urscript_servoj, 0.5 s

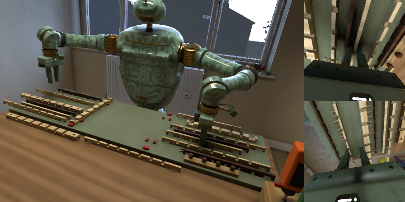R joints 104 71 -79 112 -129 123 -91, 480 -359 904, 0 0 -100, 100 0 0, 30. L joints 86 68 -73 100 118 -109 -24, 517 401 811, 0 0 -100, 100 0 0, 18. Torso joints 186. Base. Camera 1196 416 1231, -87 -30 -39, -36 93 8
servoj([1.8225, 1.2352, -1.3797, 1.9601, -2.2538, 2.1413, -1.5819]) # right
rq_move(186) # right
servoj([1.5037, 1.1939, -1.2717, 1.7421, 2.0594, -1.9090, -0.4272]) # left
rq_move(214) # left
set_torso([0.186])
set_base([0.000, 0.000, 0.0000])

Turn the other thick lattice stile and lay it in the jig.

servoj([1.8228, 1.2358, -1.3794, 1.9610, -2.2537, 2.1417, -1.5818]) # right
servoj([1.5457, 1.2077, -1.2669, 1.7611, 2.1149, -1.9667, -0.3920]) # left
rq_move(217) # left
set_base([0.000, 0.000, 0.0001])
